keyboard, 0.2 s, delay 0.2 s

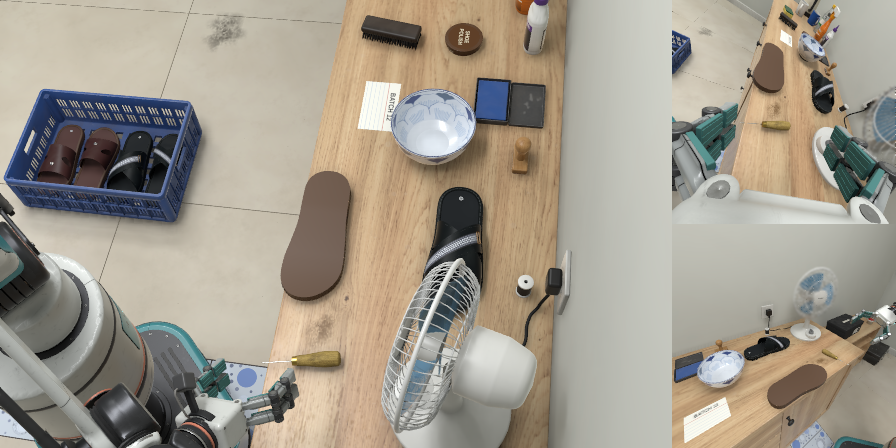R -227 1226 416, 41 53 74, 91 -33 -27, 120. Camera 2192, -7 87 49, 100 8 0

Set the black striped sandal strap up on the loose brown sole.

> d7 r6 w18 k3 q6 j1
